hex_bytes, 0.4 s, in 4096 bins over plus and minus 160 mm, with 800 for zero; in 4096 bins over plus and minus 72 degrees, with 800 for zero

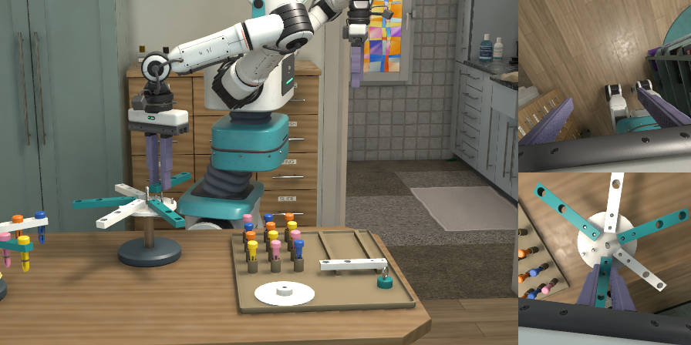R -220 466 1680, 0 100 0, -88 0 47, 20. L 289 328 2317, 0 100 0, -20 0 -98, 128. Base. Camera 620, 0 25 97, 100 0 0

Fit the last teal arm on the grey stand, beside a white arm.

8027FD8817FF80080DFF4800800800800800800000800800800
